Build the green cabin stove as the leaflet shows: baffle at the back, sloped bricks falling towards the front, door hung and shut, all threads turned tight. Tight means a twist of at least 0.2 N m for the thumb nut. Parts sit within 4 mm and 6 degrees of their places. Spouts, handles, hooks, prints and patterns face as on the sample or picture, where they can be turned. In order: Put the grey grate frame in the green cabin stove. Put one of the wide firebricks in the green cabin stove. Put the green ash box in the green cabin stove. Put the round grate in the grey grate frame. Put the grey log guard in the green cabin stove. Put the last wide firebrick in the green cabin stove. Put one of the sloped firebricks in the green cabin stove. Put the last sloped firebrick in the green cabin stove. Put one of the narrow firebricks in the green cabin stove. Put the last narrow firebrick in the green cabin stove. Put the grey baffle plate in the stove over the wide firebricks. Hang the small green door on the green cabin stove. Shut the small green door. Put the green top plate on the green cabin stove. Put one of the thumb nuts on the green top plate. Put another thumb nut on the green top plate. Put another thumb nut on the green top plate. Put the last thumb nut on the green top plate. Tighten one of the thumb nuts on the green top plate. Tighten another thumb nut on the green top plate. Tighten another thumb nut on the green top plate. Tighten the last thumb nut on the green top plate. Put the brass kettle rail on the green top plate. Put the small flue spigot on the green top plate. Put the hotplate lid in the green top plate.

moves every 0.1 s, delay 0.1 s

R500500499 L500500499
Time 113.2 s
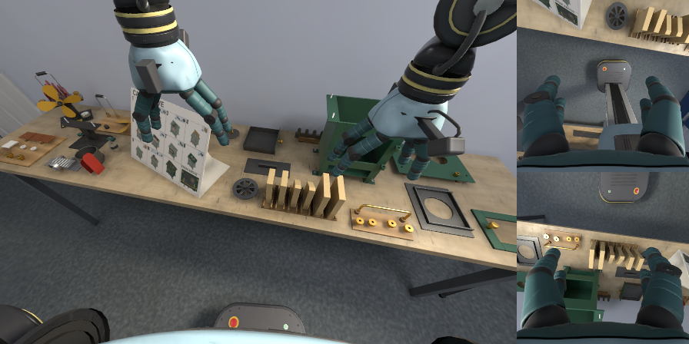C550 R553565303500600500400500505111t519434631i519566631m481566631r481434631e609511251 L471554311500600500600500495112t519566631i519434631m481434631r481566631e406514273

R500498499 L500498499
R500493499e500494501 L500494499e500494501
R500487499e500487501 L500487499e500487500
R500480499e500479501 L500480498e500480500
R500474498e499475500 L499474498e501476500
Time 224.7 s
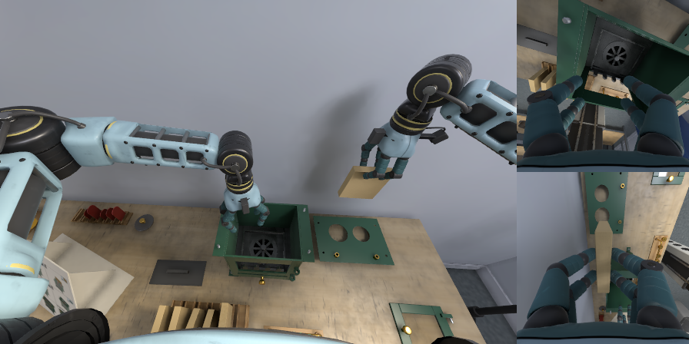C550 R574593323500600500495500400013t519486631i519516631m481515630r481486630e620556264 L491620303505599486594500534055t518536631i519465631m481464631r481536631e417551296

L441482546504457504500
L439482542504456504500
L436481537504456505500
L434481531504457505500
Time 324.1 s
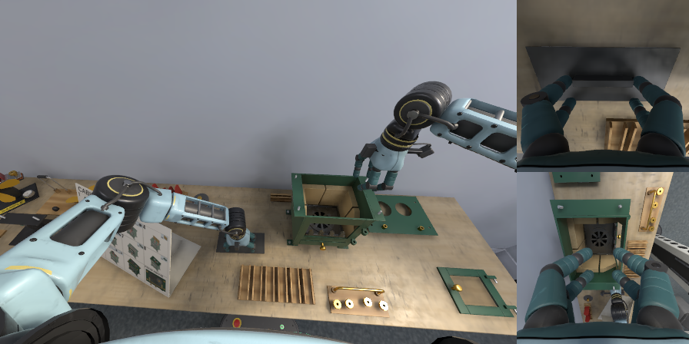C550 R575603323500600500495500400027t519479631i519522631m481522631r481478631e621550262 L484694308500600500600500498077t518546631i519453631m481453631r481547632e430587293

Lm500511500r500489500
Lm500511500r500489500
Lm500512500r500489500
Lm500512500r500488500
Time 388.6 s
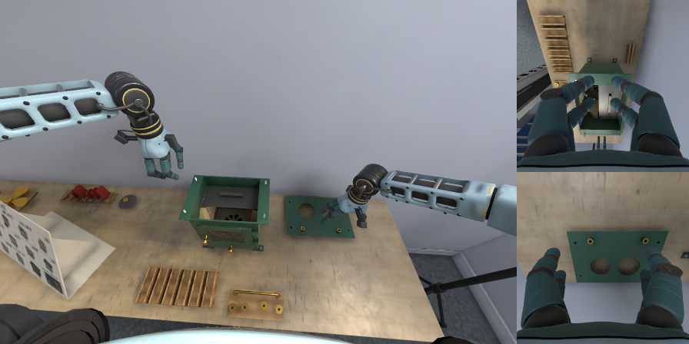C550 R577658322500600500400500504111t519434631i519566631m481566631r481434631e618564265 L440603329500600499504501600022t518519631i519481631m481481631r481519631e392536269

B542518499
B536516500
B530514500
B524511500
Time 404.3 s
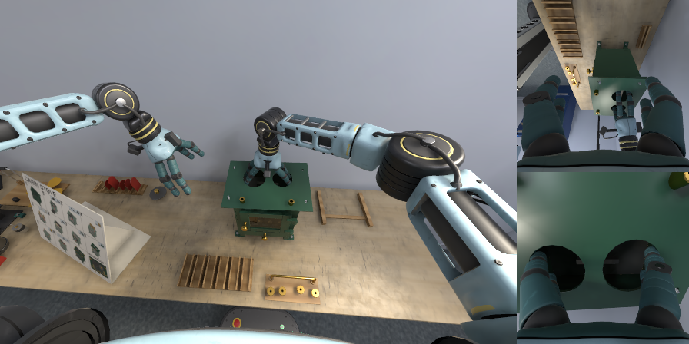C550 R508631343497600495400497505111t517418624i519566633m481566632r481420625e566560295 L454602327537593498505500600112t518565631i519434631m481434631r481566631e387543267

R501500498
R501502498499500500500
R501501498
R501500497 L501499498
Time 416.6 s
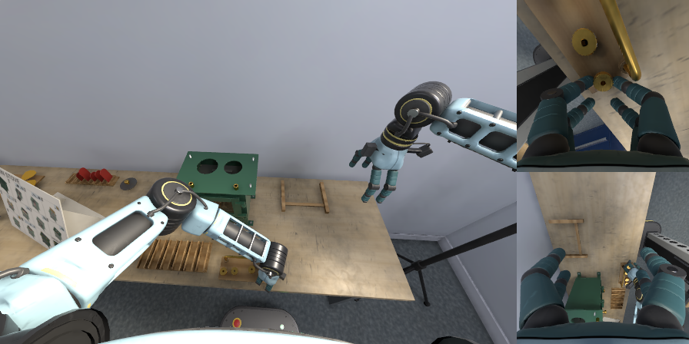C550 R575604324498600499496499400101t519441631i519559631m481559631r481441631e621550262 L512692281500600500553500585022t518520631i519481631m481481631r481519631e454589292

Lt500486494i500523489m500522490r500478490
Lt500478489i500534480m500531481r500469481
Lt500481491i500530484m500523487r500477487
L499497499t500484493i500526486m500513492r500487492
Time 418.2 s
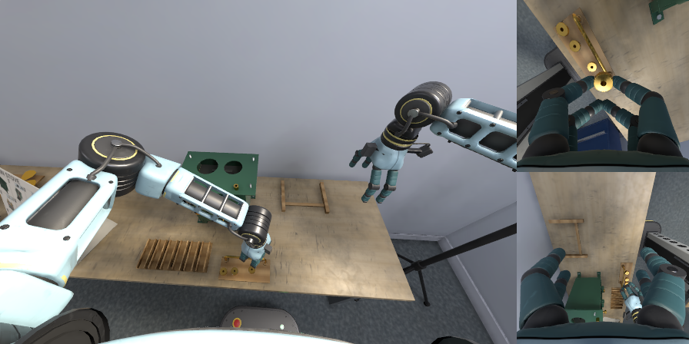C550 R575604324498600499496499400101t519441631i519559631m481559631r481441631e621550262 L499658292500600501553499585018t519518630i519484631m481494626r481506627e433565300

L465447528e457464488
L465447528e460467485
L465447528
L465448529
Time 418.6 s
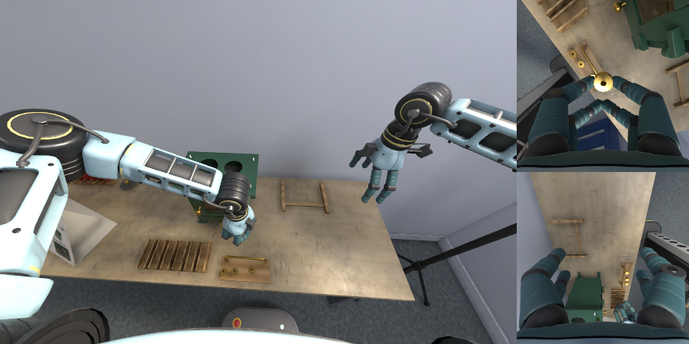C550 R575604324498600499496499400101t519441631i519559631m481559631r481441631e621551262 L488643301500600501553499585018t519518630i519484631m481494627r481506627e418552297

L464450530
L462454533
L460460538
L458470543t499487495i501522490
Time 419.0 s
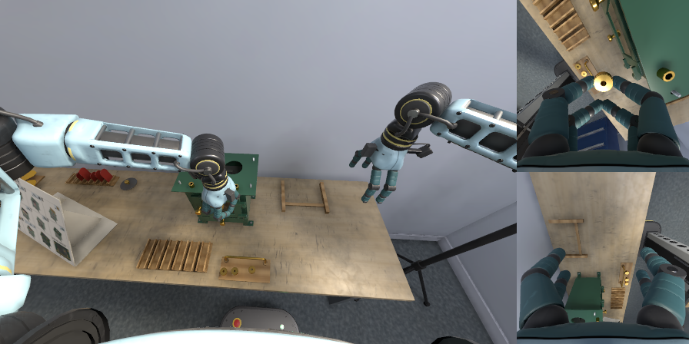C550 R575604324498600499496499400101t519441631i519559631m481559631r481441631e621550262 L477625311500600500553500585018t519517630i519484631m481494627r481506627e406544289

L456479548500500500500
L455488550
L455494552
L457498553i501522489e504503504
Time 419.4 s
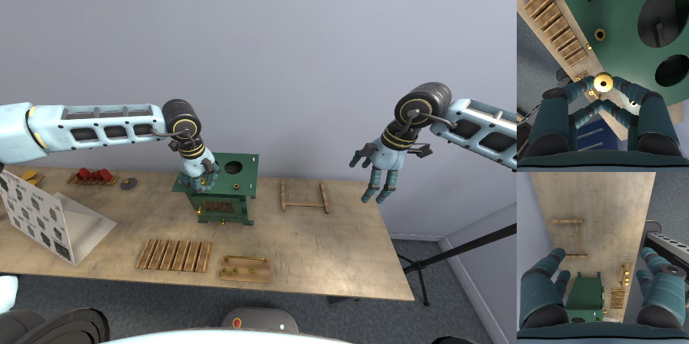C550 R575604324498600499496499400101t519441631i519559631m481559631r481441631e621550262 L460615329501600500553500584018t518518630i519484631m481494627r481506627e400544284

L460500555e511502509
L467500558
L476500561
L487503555
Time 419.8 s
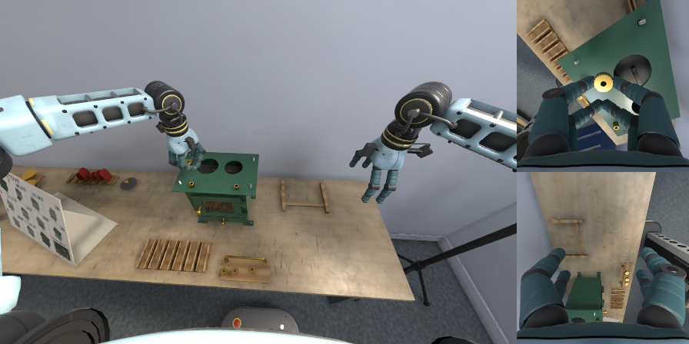C550 R575604324498600499496499400101t519441631i519559631m481559631r481441631e622550262 L447614347501600499553500584018t518518630i519484631m481494627r481506627e402544286

L495510542
L499512526
L500509512
hold
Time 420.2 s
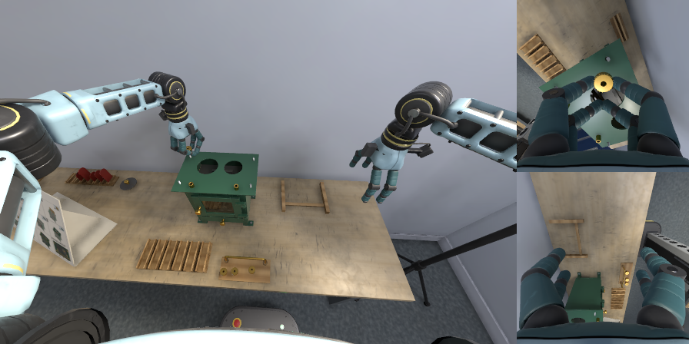C550 R575604323498600499496499400101t519441631i519559631m481559631r481441631e621550261 L443617363501600499554501584018t518518630i519484631m481494627r481506627e413548293

hold
hold
hold
hold
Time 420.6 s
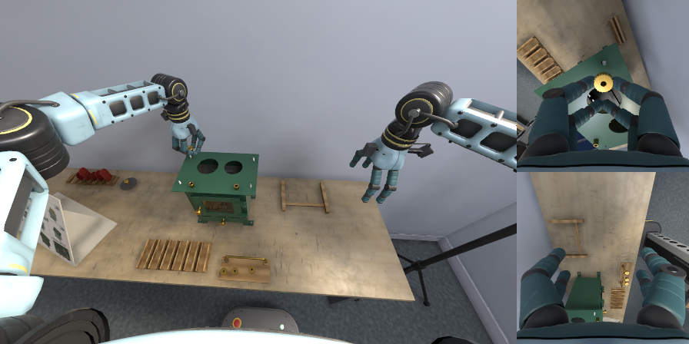C550 R575604323498600499496499400101t519441631i519559631m481559631r481441631e622550262 L443618365500600500553500585017t518518630i519484631m481494627r481506627e414549294

hold
hold
hold
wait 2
L500499498
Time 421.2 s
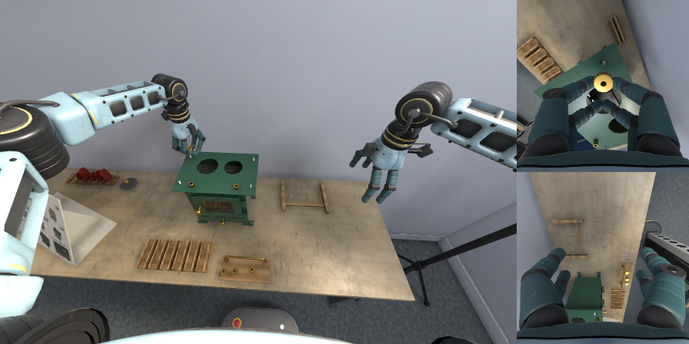C550 R575604323498600499496499400101t519441631i519559631m481559631r481441631e621550261 L443618365500600500553500584017t518518630i519484631m481494627r481506627e414549294

hold
hold
hold
L500499499
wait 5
R500499498
hold
hold
hold
R500500499 L497502500
L493505502
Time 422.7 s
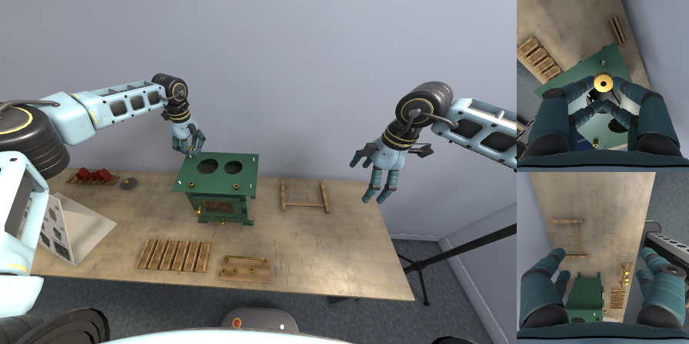C550 R575604323498600499496499400101t519441631i519559631m481559631r481441631e621550261 L443618365500600500553500585017t518518630i519484631m481494627r481506627e414549294

L491507504500500501500
L492508504
L494509502
L496509501
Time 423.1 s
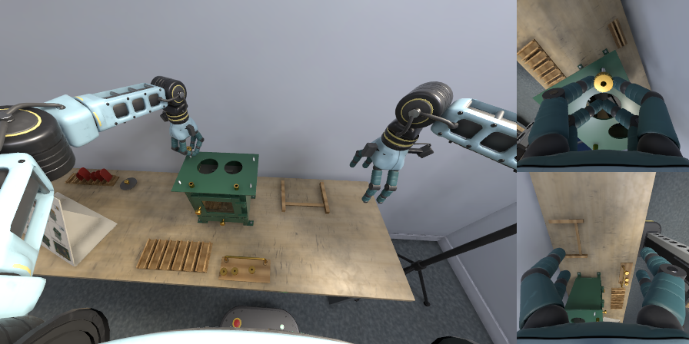C550 R575604323498600499496499400101t519441631i519559631m481559631r481441631e622550261 L441620366499600500553500585017t518518630i519484631m481494627r481506627e415550295

hold
hold
L500500498
hold
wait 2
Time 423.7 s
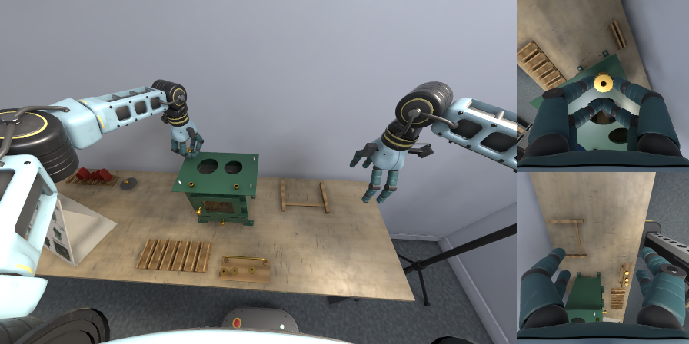C550 R575604323498600499496499400101t519441631i519559631m481559631r481441631e622550261 L440622367499600500553500585017t518518630i519484631m481494627r481506627e415552295

hold
L499501498
L499503498
L500505498
L500506499
L500506499
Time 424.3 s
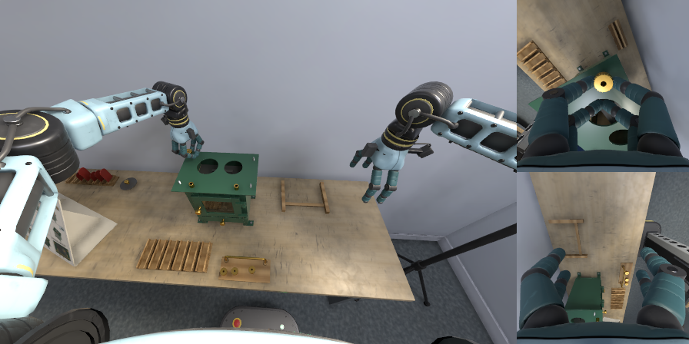C550 R575604323498600499496499400101t519441631i519559631m481559631r481441631e622550261 L440624367499600500553500585017t518518630i519484631m481494627r481506627e415552295

L500505499
hold
hold
Lt500489496i500518492m500508496r500492496
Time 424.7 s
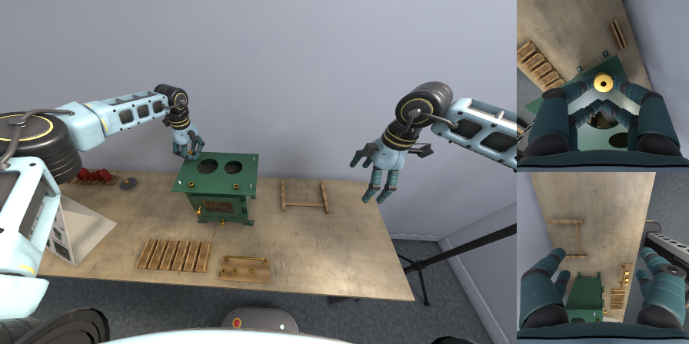C550 R575604323498600499496499400101t519441631i519559631m481559631r481441631e621550261 L440625367499600500553500585017t518518630i519484630m481494627r481506627e416553296

Lt500496499i500506498m500503499r500497499
Lt500501500i500499500m500499500r500501500
L499500498t500503500i500497500m500497500r500503500
Lt500505500i500496500m500495500r500505500
hold
Lt500502500i500497500m500494501r500506501
Li500497500m500491502r500509502
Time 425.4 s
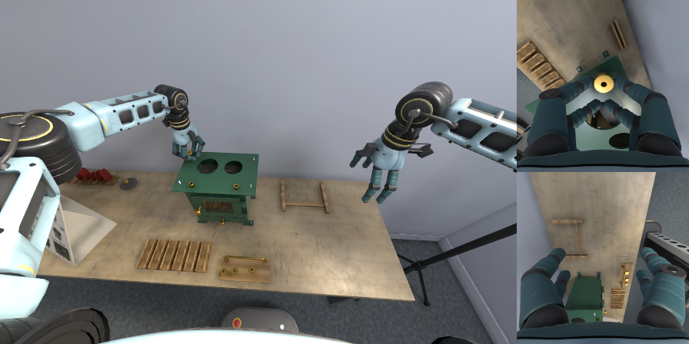C550 R575604323498600499496499400101t519441631i519559631m481559631r481441631e621550261 L440626367499600500553500585027t518522630i519480631m481490627r481510627e416553295

L500498499t500500501m500490503r500510503
L500491499m500491503r500509503
L501483498
L507473493500502500500r500504501
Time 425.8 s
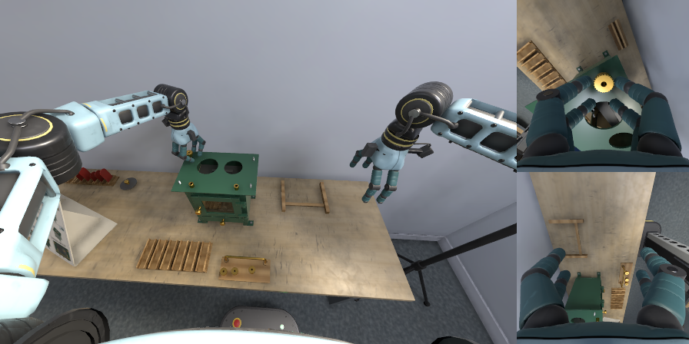C550 R575604323498600499496499400101t519441631i519559631m481559631r481441631e621550261 L440625367499600500553500585030t518523631i519477631m481480630r481519630e416553295

L516468487499504500500m500498501
L531470477499507500500
L542477467500510500500
L548485458500512500500
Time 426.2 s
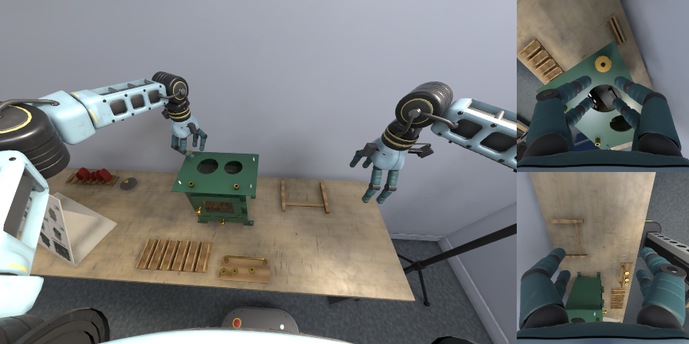C550 R575604323498600499496499400101t519441631i519559631m481559631r481441631e622550261 L443617365499600500556501583030t518523631i519477631m481477631r481523631e414548294

L548490452500513499500e495486495
L545494448499513499500
L542497444499513499500
L539500442499513500500
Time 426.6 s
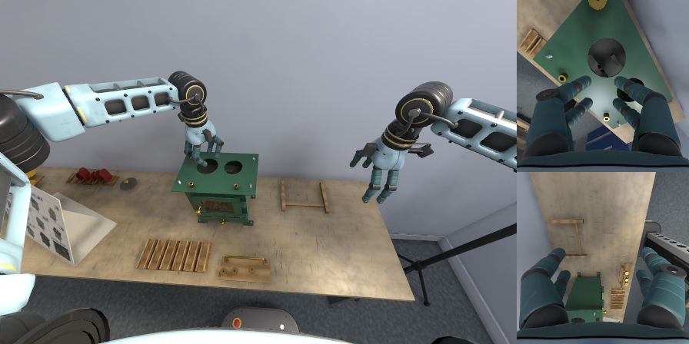C550 R575604323498600499496499400101t519441631i519559631m481559631r481441631e621550261 L459611351499600501567500574030t518523631i519477631m481477631r481523631e411543292

L537504441499513499500
L534512442499513499500
L532520443499513499500
L527531447499514500500
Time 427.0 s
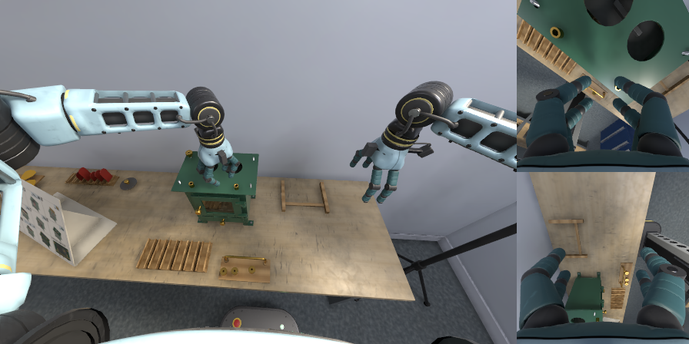C550 R575604323498600499496499400101t519441631i519559631m481559631r481441631e621550262 L475612330499600501579500562030t518523631i519477631m481477631r481523631e410541291

L523541451499514499500e512512509
L519549455499513499500e516517511
L516553458499512499500e516521511
L514555460499512499500e519526511
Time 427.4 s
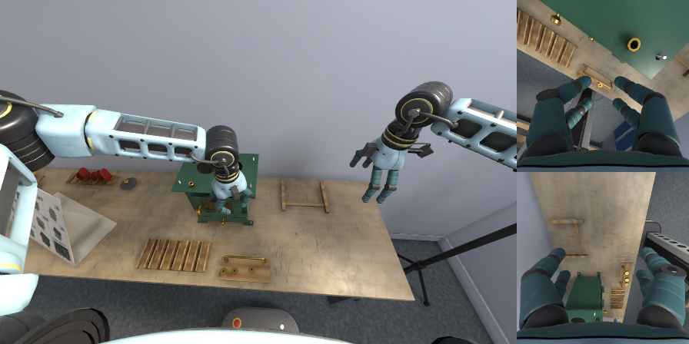C550 R575604324498600499496499400101t519441631i519559631m481559631r481441631e621550262 L484625313499600501588500548030t518523631i519477631m481477631r481523631e414544294

L513555461499513499500e523526511
L513555462500513499500e525529511
L514555462500513499500
L514556462500512499500
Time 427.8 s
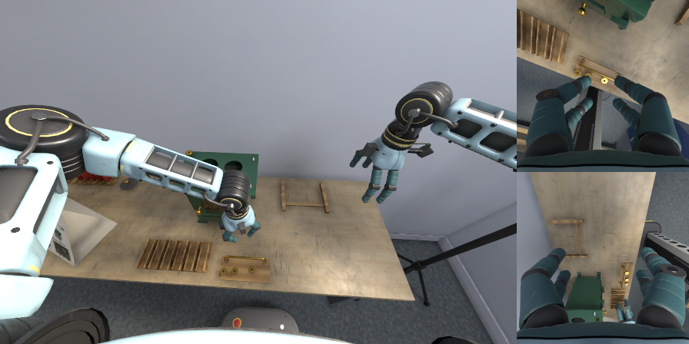C550 R575604324498600499496499400101t519441631i519559631m481559631r481441631e621550262 L489645300499600500594501535030t518523631i519477631m481477631r481523631e422553298

L513555462500512499500
L512555464500512499500
L511553466500511499500
L508548475500508499500
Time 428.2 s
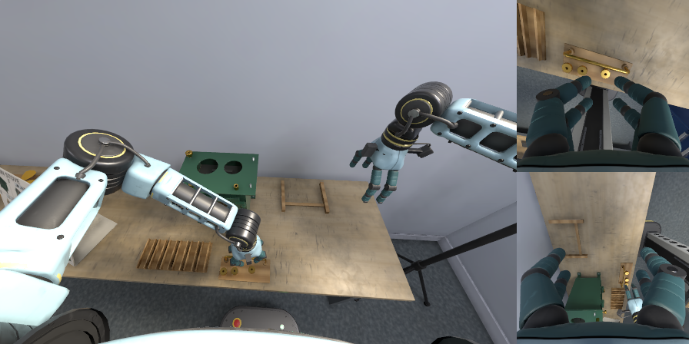C550 R575604324498600499496499400101t519441631i519559631m481559631r481441631e621550262 L494664288500600500598500521030t518523631i519477631m481477631r481523631e432566300

L505541485501505500500e510536491
L502526493e502526492
hold
L499503499
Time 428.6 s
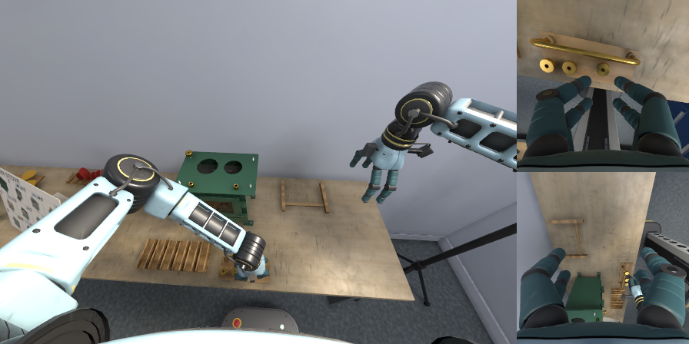C550 R575604324498600499496499400101t519441631i519559631m481559631r481441631e621550262 L496678281500600500599500513030t518523631i519477631m481477631r481523631e437579298

hold
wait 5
L498500500
hold
hold
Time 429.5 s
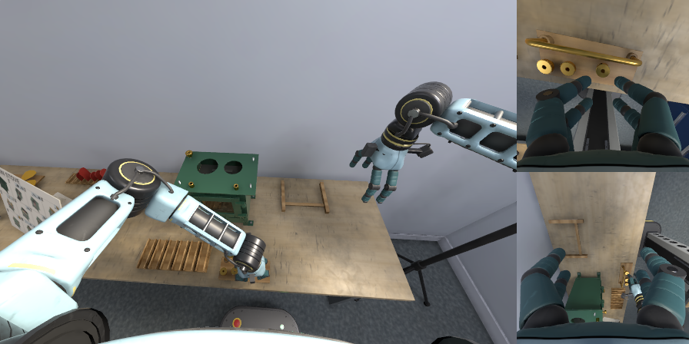C550 R575604324498600499496499400101t519441631i519559631m481559631r481441631e621550262 L497680281500600500599500513030t518523631i519477631m481477631r481523631e437580297

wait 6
R498499499
hold
hold
hold
L500512499
L501523498e502519492
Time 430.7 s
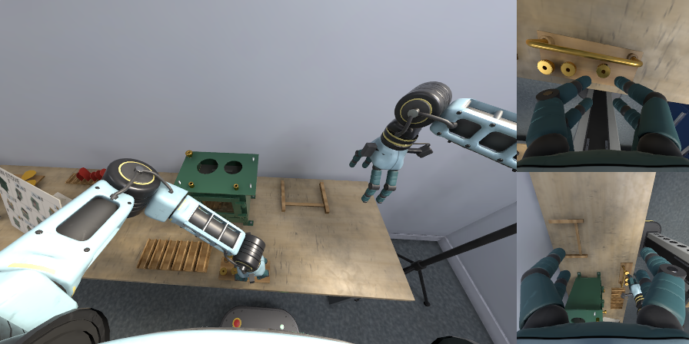C550 R575604324498600499496499400101t519441631i519559631m481559631r481441631e621550262 L496680281500600500599500513030t518523631i519477631m481477631r481523631e437580297

L501527498e500525489
L500524498e499522489
L498520498
L498516498
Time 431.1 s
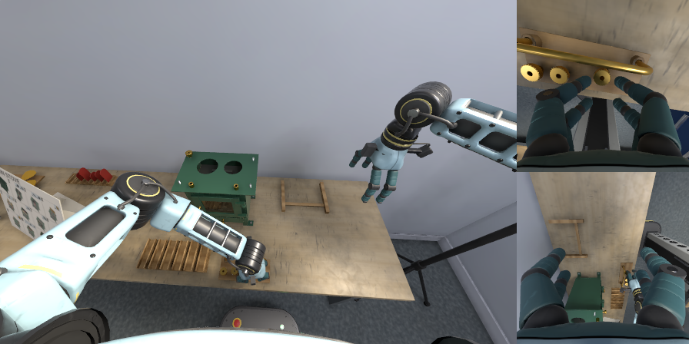C550 R575604324498600499496499400101t519441631i519559631m481559631r481441631e621550262 L497689281500600500599500513030t518523631i519477631m481477631r481523631e437587294

L499510499
hold
hold
L499500499
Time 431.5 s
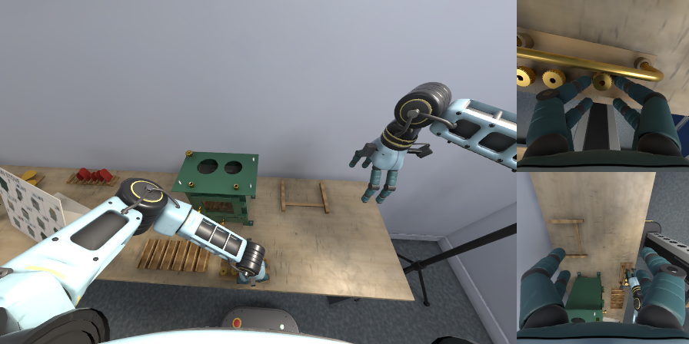C550 R575604324498600499496499400101t519441631i519559631m481559631r481441631e621550262 L497692281500600500599500513030t518523631i519477631m481477631r481523631e438590293

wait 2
Lt501495500i500504500m500505500r500496500
hold
Lt500495500m500506500
Lt500496500i500504501m500505500r500496501
Lt500499500i500504500r500496500
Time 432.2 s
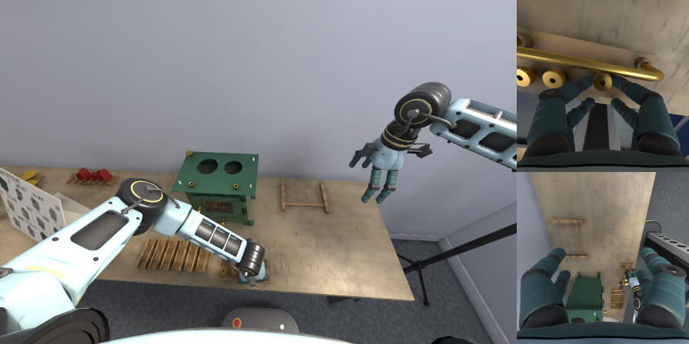C550 R575604324498600499496499400101t519441631i519559631m481559631r481441631e621550262 L497692281500600500599500513023t519519631i519480631m481481631r481520631e438590293

Lt500495498i500507498m500507497r500494498
Lt500485494i500521491m500521490r500480491
Lt500478489i500531483m500529483r500472484
L499497499t500482491i500527486m500521488r500480489
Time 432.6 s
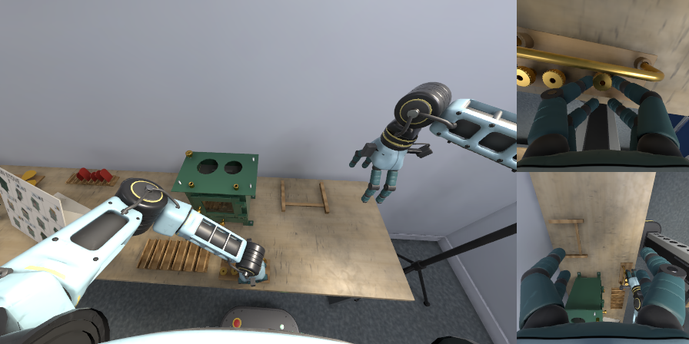C550 R575604324498600499496499400101t519441631i519559631m481559631r481441631e621550262 L497692281500600500599500513020t519517631i519481631m481487630r481515630e438590293

L499492499t500483493i500525488m500513494r500487494
L499484499t500486495i500523490m500510496r500490496
L499475500
L500464502t500487496i500522491m500509496r500491496
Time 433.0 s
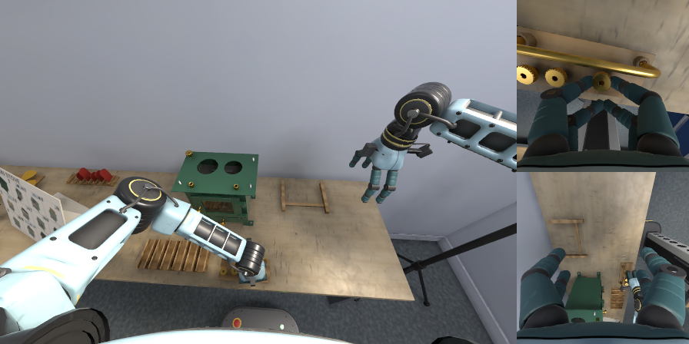C550 R575604324498600499496499400101t519441631i519559631m481559631r481441631e621550262 L497690281500600500599500513018t519515630i519482631m481496627r481507627e437589293

L500453505t500488496i500520492m500507497r500492497
L500444510t500489496i500518493m500505497r500494497
L500438515t500490497i500515494m500503498r500496498e486461512
L500434519t500492497i500513495m500501499r500498499e486459510
